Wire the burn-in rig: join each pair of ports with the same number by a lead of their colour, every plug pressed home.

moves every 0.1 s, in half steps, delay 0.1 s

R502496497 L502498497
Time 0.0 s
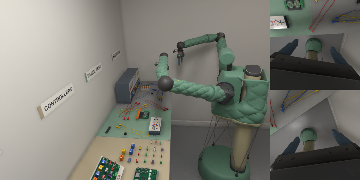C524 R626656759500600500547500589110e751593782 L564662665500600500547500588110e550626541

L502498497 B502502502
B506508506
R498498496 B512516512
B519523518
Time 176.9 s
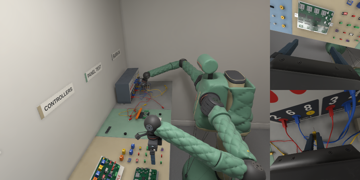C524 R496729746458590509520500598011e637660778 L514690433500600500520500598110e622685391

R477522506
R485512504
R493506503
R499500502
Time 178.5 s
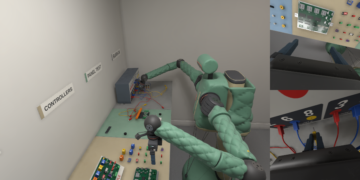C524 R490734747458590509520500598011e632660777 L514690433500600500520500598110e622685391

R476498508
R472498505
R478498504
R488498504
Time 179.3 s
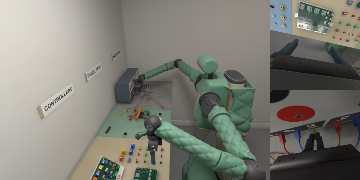C524 R482734749458591509520500598011e625658775 L514690433500600500520500598110e622685391

Re483500496
hold
hold
hold
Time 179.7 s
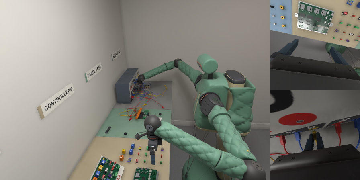C524 R481735749459591509520500598011e624657775 L514690433500600500520500598110e622684391

R491498503
R482498505501500503500
R479500505501500506500
R478502504502500508500
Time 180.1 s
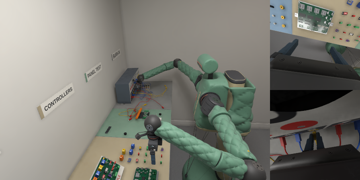C524 R480735749458590509520500598011e622657775 L514690433500600500520500598110e622684391

R481502504502500508500
hold
R495500504501500503500
R504498501500500500500
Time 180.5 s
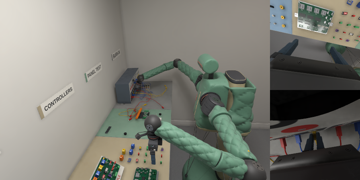C524 R479735749458590509520500598011e622658774 L514690433500600500520500598110e622684391

R506498499498500499500
hold
R504498498
hold
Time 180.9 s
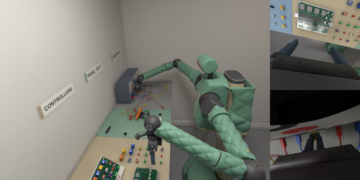C524 R479735749458590509521500598011e622658775 L514690433500600500520500598110e623684391

R504498498500500500513
hold
hold
hold
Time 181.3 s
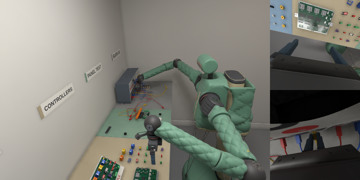C524 R479735749458590509521500598024e622658775 L514690433500600500520500598110e623684391

R504496501
R507484500
R514470497500498500500
R527454485500494500500
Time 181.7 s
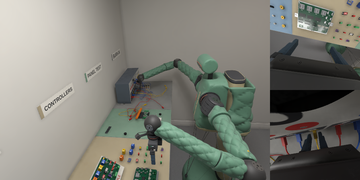C524 R481732749458590509520500598024e624657775 L514690433500600500520500598110e623684391

R540448469500490500500
R547454445500480500500e530492506
R549464424500470500500e524492504
R545476412498466499500e513496502
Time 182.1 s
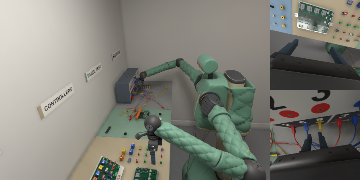C524 R489722738457590503506499600024e632656777 L514690433500600500520500598110e623684391

R542484403498462499500e504498501
R531490400500462500500e488496497
R519490397500462500500e473488494
R503494396498462499500e450488488
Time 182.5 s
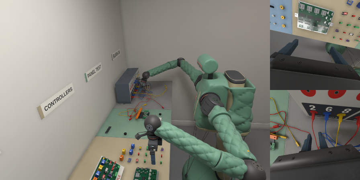C524 R496720716458590492479499598024e631655776 L514690433500600500520500598110e622685391

R493496392498462499500e436482484
R489498391498462499500e431478480
R487498390500462500500e425478476
R487498395500462500500e421486473
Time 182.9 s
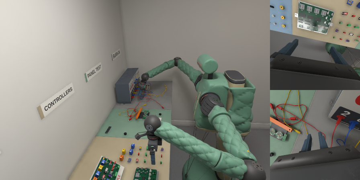C524 R493720693463591480453500588024e618651773 L514690433500600500520500598110e622685391

R486498392497462501500e419484470
R487498395497462501500
R487498395500462500500
R484498395500462500500e410494458
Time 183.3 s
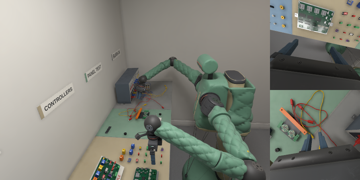C524 R490720670470591471430500571024e602648766 L514690433500600500520500598110e622685391

R477500398499462502500e407494452
R467506405499462502500e405502448
R456512415500462500500e403514444
R443518423498464499500e398522436
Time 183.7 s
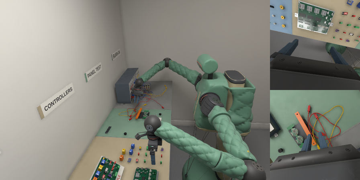C524 R482722649479591464413500549024e584648756 L514690433500600500520500598110e622684391

R436524430498464499500e402526434
R441532441499468502500
R452540453499474502500
R471548471499484502500
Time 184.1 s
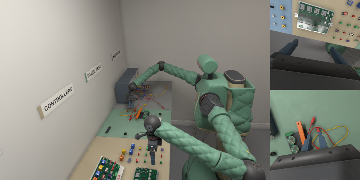C524 R469729636489591459404501527024e566654744 L514690433500600500520500598110e622685391

R487548487499492502500
R498534499e480518484
R502520501e486510488
R502506501502500501500
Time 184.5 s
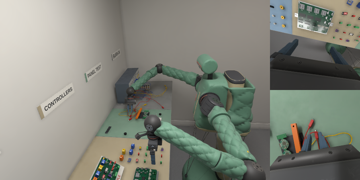C524 R467737634490590458403500523024e563658742 L514690433500600500520500598110e623685391

hold
hold
R503498502
hold
hold
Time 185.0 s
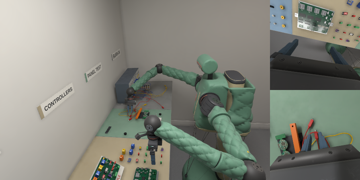C524 R468738634490591459403500523024e563659742 L514690433500600500520500598110e622685391

hold
R503496502
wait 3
R504500505506500499500
R505504511511500498500
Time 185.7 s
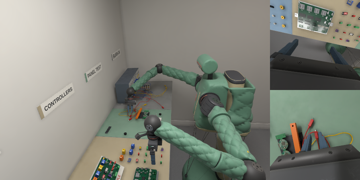C524 R468738635491591460403500523024e563658742 L514690433500600500520500598110e622685391

R505510513519500496500
R508516517526500494500
R509516518529500493500
R508514520526500494500e469470460
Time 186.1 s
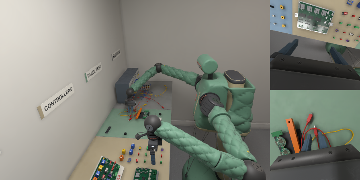C524 R469741638494597476403500523024e559653737 L514690433500600500520500598110e622685391

R507516514519500496500e475482469
R506518509513500499500
R505524503506500499500
R502524501
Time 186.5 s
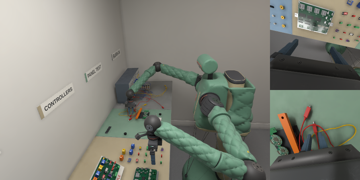C524 R470746640496599486403500523024e556651733 L514690433500600500520500598110e622684391

R500520493
R498510484
R497502479
R496498478
